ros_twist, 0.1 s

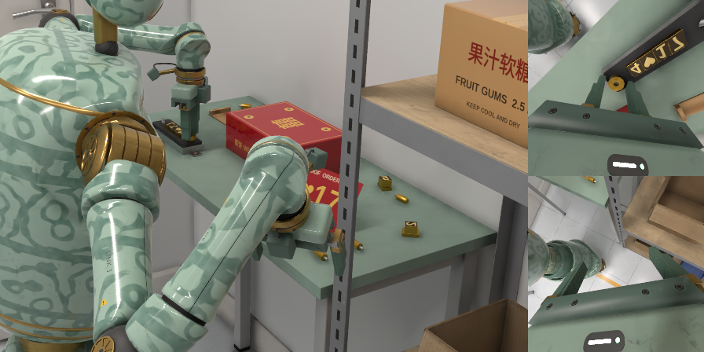R 324 -387 980, 32 43 -84, 80 -60 0, 110. L 367 467 850, -2 -1 -100, 58 81 -2, 37. Base. Camera -57 -1398 1581, 28 87 -40, 95 -30 2

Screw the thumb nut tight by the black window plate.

right_twist: {linear: {x: 0.000, y: 0.000, z: 0.000}, angular: {x: 0.00, y: 0.00, z: 0.00}}
right_gripper: {position: 0.110}
left_twist: {linear: {x: 0.002, y: 0.000, z: -0.007}, angular: {x: 0.04, y: 0.05, z: 1.07}}
left_gripper: {position: 0.037}
cmd_vel: {linear: {x: 0.000, y: 0.000}, angular: {z: 0.00}}
